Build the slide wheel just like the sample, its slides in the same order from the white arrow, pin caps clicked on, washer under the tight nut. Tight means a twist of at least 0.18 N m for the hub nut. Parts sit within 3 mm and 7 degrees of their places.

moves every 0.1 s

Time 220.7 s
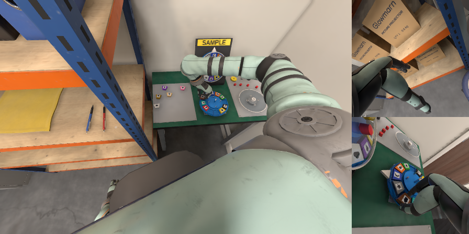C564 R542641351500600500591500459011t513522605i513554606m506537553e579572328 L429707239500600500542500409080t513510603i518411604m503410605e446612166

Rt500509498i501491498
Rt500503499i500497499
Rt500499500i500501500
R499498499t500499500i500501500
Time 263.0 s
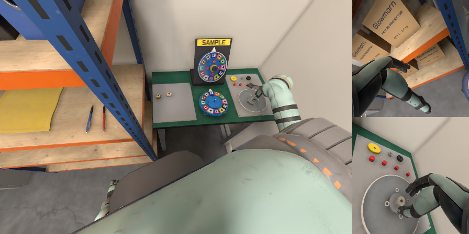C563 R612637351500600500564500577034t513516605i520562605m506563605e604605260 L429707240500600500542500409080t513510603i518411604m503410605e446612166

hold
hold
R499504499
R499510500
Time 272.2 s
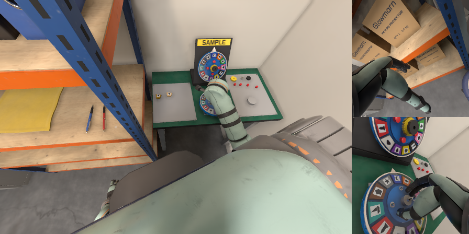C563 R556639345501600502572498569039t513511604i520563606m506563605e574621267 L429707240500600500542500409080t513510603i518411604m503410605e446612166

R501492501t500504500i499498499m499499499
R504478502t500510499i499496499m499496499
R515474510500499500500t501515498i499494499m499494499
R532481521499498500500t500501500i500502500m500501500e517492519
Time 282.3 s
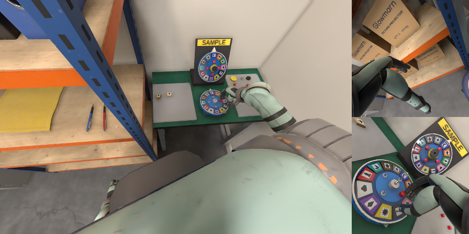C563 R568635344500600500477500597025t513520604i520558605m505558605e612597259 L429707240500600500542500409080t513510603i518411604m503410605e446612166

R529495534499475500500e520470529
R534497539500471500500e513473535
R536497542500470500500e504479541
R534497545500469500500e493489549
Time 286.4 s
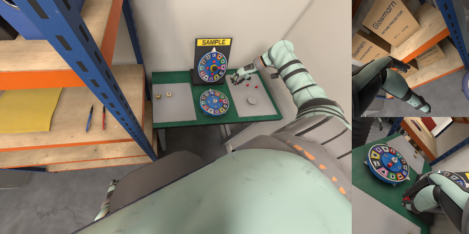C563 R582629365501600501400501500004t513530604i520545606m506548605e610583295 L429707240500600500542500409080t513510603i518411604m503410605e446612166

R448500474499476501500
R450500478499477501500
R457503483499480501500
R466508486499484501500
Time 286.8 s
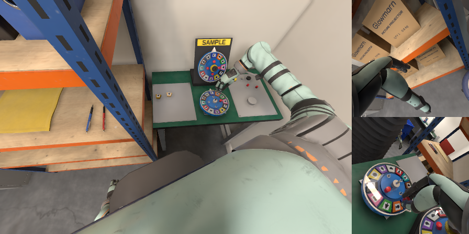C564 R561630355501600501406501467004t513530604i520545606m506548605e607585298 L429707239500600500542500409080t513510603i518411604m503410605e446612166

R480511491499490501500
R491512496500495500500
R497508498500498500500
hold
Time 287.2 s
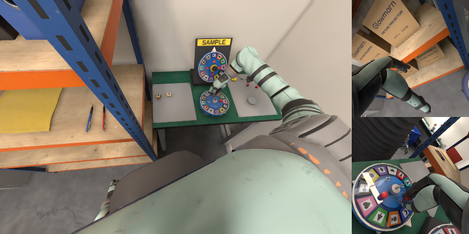C564 R556635353501600500410501457004t513530604i520545606m506548605e604589299 L429707239500600500542500409080t513510603i518411604m503410605e446612166

hold
hold
R500499498
R500500497
R500502497
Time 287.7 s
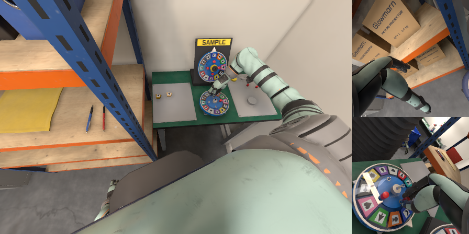C564 R556636352501600500410501457004t513530604i520545606m506548605e604589299 L429707239500600500542500409080t513510603i518411604m503410605e446612166

R500503498
R499504499
R499504500
hold
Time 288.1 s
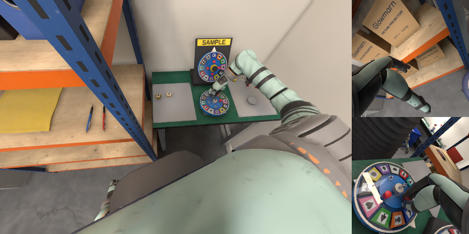C564 R556638352500600500409500457004t513530604i520545606m506548605e603590299 L429707239500600500542500409080t513510603i518411604m503410605e446612166

R500499499
hold
hold
Rt502508498i499496499m499496498
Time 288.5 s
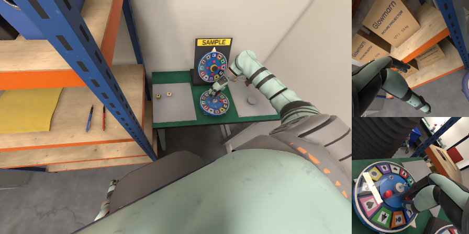C564 R556638352500600500410500457004t513530604i520545606m506548605e603590299 L429707239500600500542500409080t513510603i518411604m503410605e446612166

Rt501503499i500499499m500499499
Rt500499500i500501500m500501500
Ri500501500m501502500
Rt500498500i500502500m500502500
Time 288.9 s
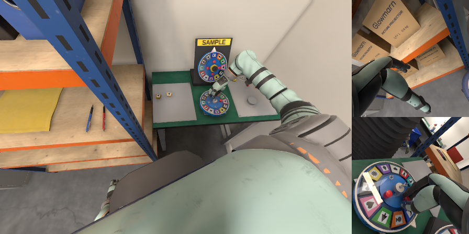C564 R556638352500600500410501457007t513528605i520547606m506549605e603590298 L429707239500600500542500409080t513510603i518411604m503410605e446612166

Rt500498500i500502500m500503500
Rt500494499i500507499m500506500
Rt500491500i499512499m500509500
Rt500494500m500507500
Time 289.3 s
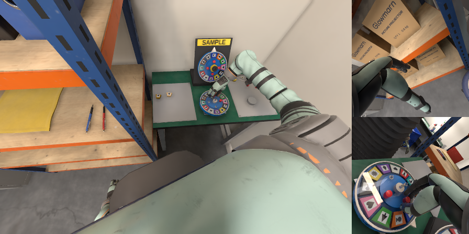C564 R556638352501600500410501457022t513522604i520555605m506557605e603590298 L429707239500600500542500409080t513510603i518411604m503410605e446612166

Ri500506500
Rm500501500
hold
R499498499
R499494499
R500490500
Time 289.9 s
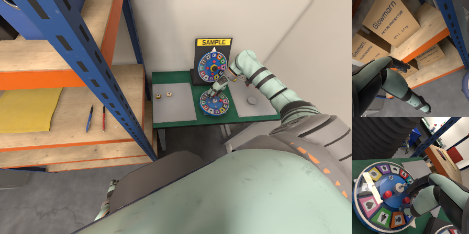C564 R556638352501600500410501457026t513520604i520559605m506559605e603590299 L429707239500600500542500409080t513510603i518411604m503410605e446612166

R501488501
R503489503
R506493507
R507498509
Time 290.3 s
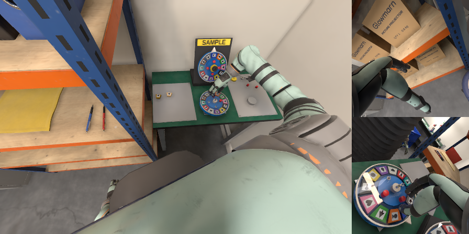C564 R558634354500600500410500457026t513520604i520559605m506559605e604587300 L429707240500600500542500409080t513510603i518411604m503410605e446612166

R505503506
R501506502
R499508499
R500511499
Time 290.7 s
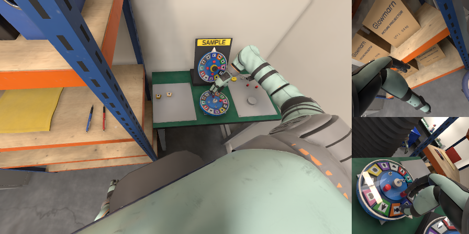C563 R559636356500600500410500457026t513520604i520558605m506559605e603588302 L429707240500600500542500409080t513510603i518411604m503410605e446612166

R501511500
R503509501
R508502503500503499500i500503502
R516495506500508499500i500504502e506499493
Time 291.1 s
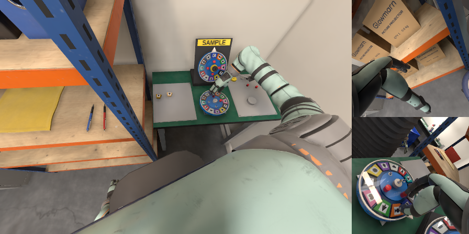C563 R559636356499600500409499458026t513520604i520557604m506559605e604588302 L430707240500600500542500409080t513510603i518411604m503410605e447612167

R526494509501518499500e511498487
R534495511501528499500i500499500e515496482
R539496512501533499500e515497480
R540497513501534500500
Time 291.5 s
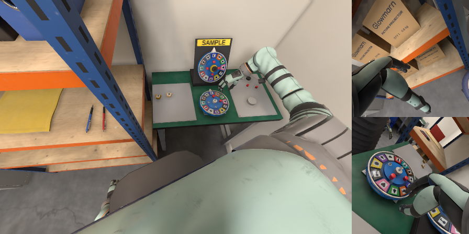C564 R571635360500600500401500490027t513520604i520560606m506559605e608587294 L429707239500600500542500409080t513510603i518411604m503410605e446612166

R540497514501535500500i500499500
R541498516500535499500
R540499517500535499500
R539498518501535499500
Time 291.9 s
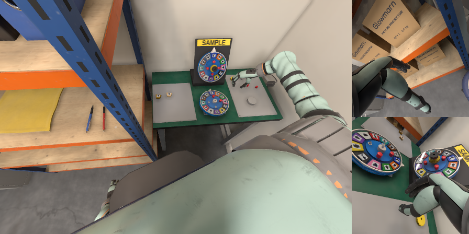C563 R592635368500600499412500548026t513520604i520559606m506559605e613586288 L429707240500600500542500409080t513510603i518411604m503410605e446612166

R539497520501535499500
R538498520501535499500
R535503518501533499500
R529507516501528499500
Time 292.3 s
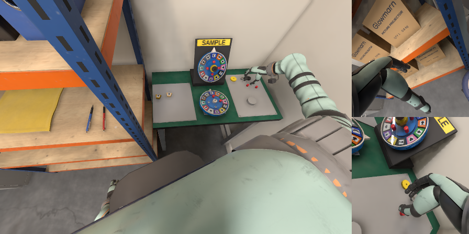C563 R609635377500600499448501585026t513520604i520559606m506559605e614584287 L429707240500600500542500409080t513510603i518411604m503410605e446612166

R518512510501519499500
R507515504501510499500
R501509501
hold
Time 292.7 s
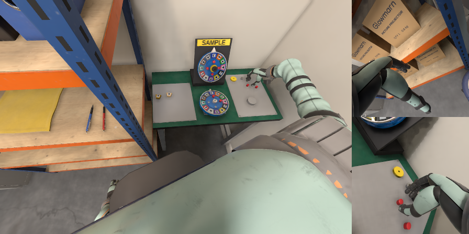C563 R614641380500600500465500594026t513520604i520559606m506559605e612586288 L429707240500600500542500409080t513510603i518411604m503410605e446612166

hold
R499505500
R500512500
R500512500
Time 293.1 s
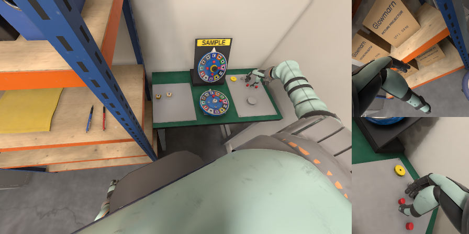C563 R614644380500600500465500594026t513520604i520559606m506559605e611588289 L429707240500600500542500409080t513510603i518411604m503410605e446612166

R499509500500501500500
R499504499
hold
R499498499
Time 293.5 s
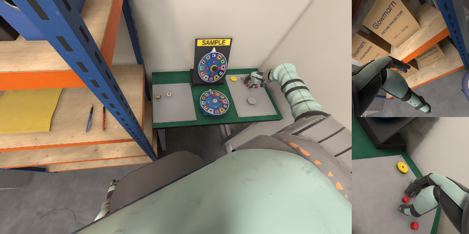C563 R614647380500600500466500594026t513520604i520559606m506559605e610589289 L429707240500600500542500409080t513510603i518411604m503410605e446612166

hold
Rt500502500i500496500m500497500
Rt500504500i500494500m500495500
Rt500504500i500494499
Rt500504500i500493499m500495500
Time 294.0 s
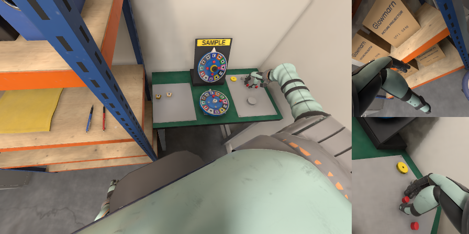C563 R614647380500600500466500594019t513523604i520554606m506555605e610589289 L429707240500600500542500409080t513510603i518411604m503410605e446612166

Rt500504500i500494500m500495500
Rt500504500m500495500
Rt500504500i500495500m500495500
Rt500504500i500494500m500495500
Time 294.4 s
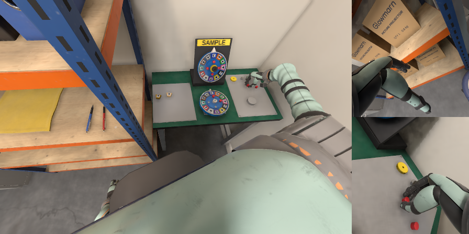C563 R614647380500600500466500594009t513527604i520548606m506549605e610589289 L429707240500600500542500409080t513510603i518411604m503410605e446612166

Rt500499500i500494500m500495500
Rt500503499i499499499m499499499
Rt500508497i499498498m499498498
Rt501514496i499498498m499497498
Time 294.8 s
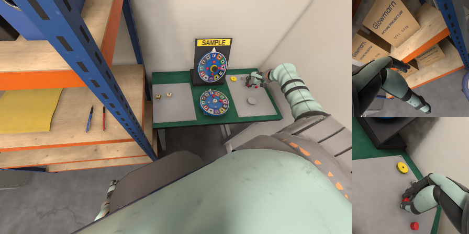C563 R614647380500600500466500594007t513527604i520545605m505548605e610589289 L429707240500600500542500409080t513510603i518411604m503410605e446612166

R499497500t501512496m500496498
R499487499500499500500t501509497i499496498m500495497
R499476499500497500500t500508498m500493497
R496467496500489500500
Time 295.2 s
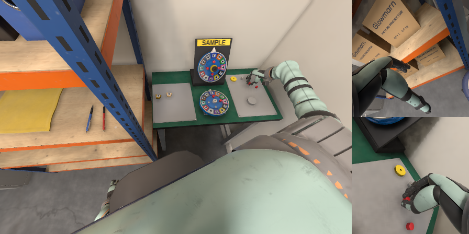C563 R614642380500600500464500593004t514530604i520544605m505548605e612587288 L429707240500600500542500409080t513510603i518411604m503410605e446612166

R490463492500481500500i499497499
R476471481500475500500
R462482472500471501500
R456491467499469501500
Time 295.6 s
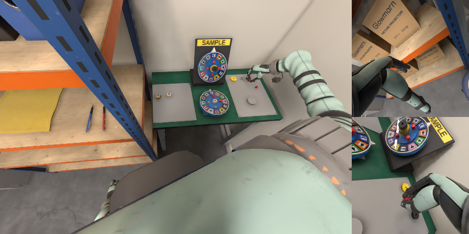C563 R604630372501600501433500575004t513529604i520544605m505548605e616582284 L429707240500600500542500409080t513510603i518411604m503410605e446612166

R454497465499469500500
R453499465499470501500
R453499465499470501500
R454499465499469501500e498506498
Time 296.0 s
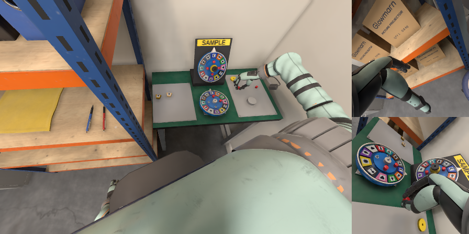C563 R584629357501600501407501537004t513529604i520544605m505548605e618583280 L429707240500600500542500409080t513510603i518411604m503410605e446612166

R454499465499469501500
R455499467499471501500
R458500469499473501500
R466504474499477501500
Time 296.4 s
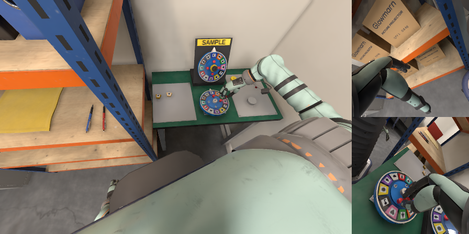C563 R565630343501600501400501494004t513529604i520544605m505548605e617584281 L429707240500600500542500409080t513510603i518411604m503410605e446612166

R474508480499481501500
R484511488499488501500t499509497i499498499
R492512495499494501500
R498508498500497500500
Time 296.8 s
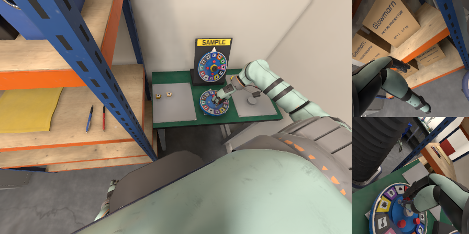C564 R557635337500600500403500474004t513530604i520544605m505548605e614587283 L429707240500600500542500409080t513510603i518411604m503410605e446612166

hold
hold
hold
R499499498
R499499497
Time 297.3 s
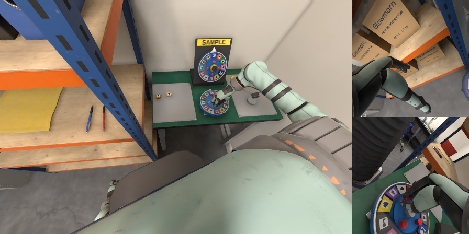C564 R557636337500600500404500473004t513530604i520545605m505548605e614588283 L429707240500600500542500409080t513510603i518411604m503410605e446612166

R499501498
R500504499
R500505499
R499504499
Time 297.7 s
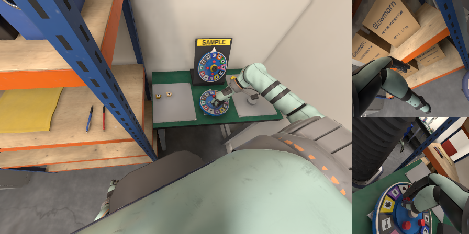C564 R557638336500600500404500473004t513530604i520545605m505548605e613589282 L429707240500600500542500409080t513510603i518411604m503410605e446612166

hold
hold
hold
Rt499505499i500499500m500497499
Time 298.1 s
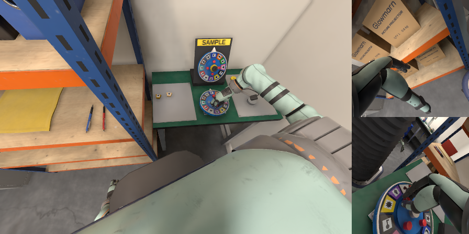C564 R557638336500600500404500473004t513530604i520545605m505548605e613589282 L429707240500600500542500409080t513510603i518411604m503410605e446612166

Rt500499500i500499500m500499500
Ri500501500m500501500
Rt500499500i500502500m500502500
R500499500t500499500i500503500m500503500
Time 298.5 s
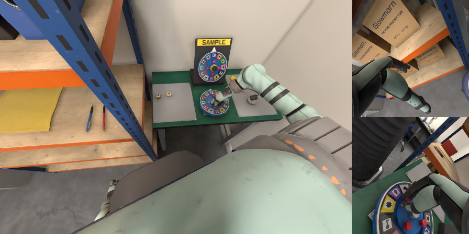C563 R557638336500600500404500473007t513528604i520546605m505550606e613589282 L429707240500600500542500409080t513510603i518411604m503410605e446612166

Rt500498500i500504500m500503500
Rt500492500i500511500m500509499
Rt500493500
Ri500508501m500505500
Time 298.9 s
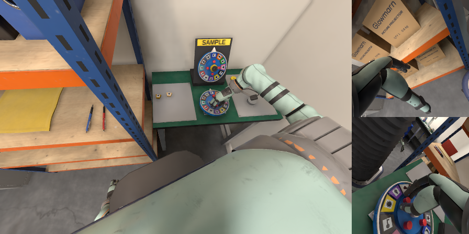C564 R557638336500600500404500473021t513522605i520555605m505557605e613589282 L429707240500600500542500409080t513510603i518411604m503410605e446612166

hold
hold
hold
R499496499
R499492499
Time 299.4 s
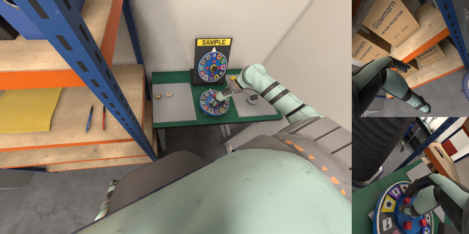C564 R557638336500600500404500473026t513520604i520558606m505558605e613589282 L429707240500600500542500409080t513510603i518411604m503410605e446612166

R501489500e502497500
R503488500
R507492499
R511496499
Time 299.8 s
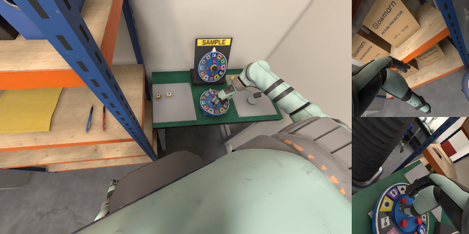C564 R559634336500600500404500473026t513520604i520558606m505558605e615587282 L429707240500600500542500409080t513510603i518411604m503410605e446612166

R510500499
R505504499
R500507499
R499510500
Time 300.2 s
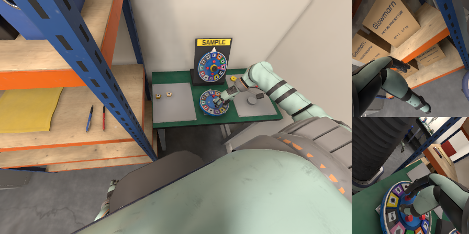C563 R562636336500600500404500473025t513520604i520558606m505557604e615587281 L429707240500600500542500409080t513510603i518411604m503410605e446612166

R500511500m500502501
Rm500504503
R505503503499502499500
R512495507499506499500m500506505
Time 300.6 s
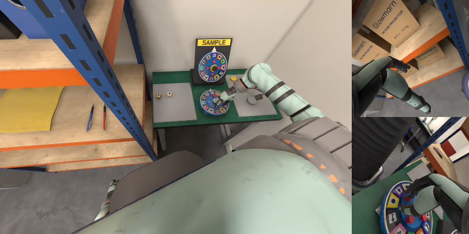C563 R562636337499600500403499474025t513520604i520558606m505557603e615588281 L430707240500600500542500409080t513510603i518411604m503410605e447612167

R521493513500515499500m500505505
R529494519500525499500m500501502
R535495522500532500500m500498499e504500485
R538496523500535500500e503502485
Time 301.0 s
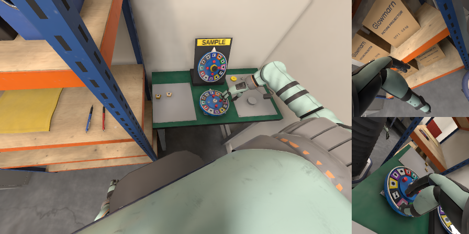C564 R574635344499600500400499509027t513520604i520558606m505561607e617586276 L429707239500600500542500409080t513510603i518411604m503410605e446612166

R540497524500536499500e503501487
R540499525501536499500
R540499526501536499500
R540498526501537499500
